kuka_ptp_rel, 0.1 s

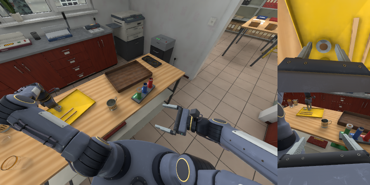R joints 5 -14 -7 148 63 55 43, 270 -74 242, 31 88 -36, 95 -29 12, 110. L joints 69 45 17 54 -25 66 -87, 326 717 27, 0 0 -100, -59 -81 0, 68. Torso joints 438. Base. Camera 47 13 686, 62 9 -78, 15 -99 0

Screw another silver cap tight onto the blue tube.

L: PTP_REL {A1 0.03, A2 0.07, A3 -0.03, A4 0.01, A5 0.01, A6 -0.10, A7 -0.03}
